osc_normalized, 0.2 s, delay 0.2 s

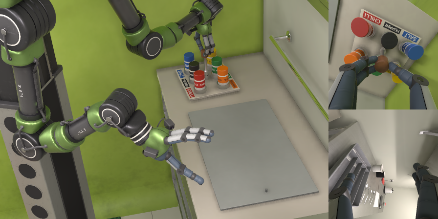R 532 -257 405, 98 -6 -20, 20 -2 98, 126, tips 0 -75 146, 12 74 147, -12 74 147. L 272 705 146, 1 -1 -100, -75 66 -1, 20, tips 0 17 142, 12 -20 145, -12 -19 145. Base. Camera 836 -1210 1246, -31 76 -57, 95 31 -10

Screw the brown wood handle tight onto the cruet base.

[0.000, 0.000, 0.000, 0.000, 0.000, 0.000, -1.00, 0.000, 0.000, 0.000, 0.000, 0.000, 0.000, 0.000, 0.000, 0.000, 0.005, 0.001, 0.000, 0.000, 0.006, -0.479, 0.92, 0.000, 0.100, 0.089, 0.000, -0.099, 0.064, 0.000, -0.101, 0.058, 0.000, 0.000, 0.000]
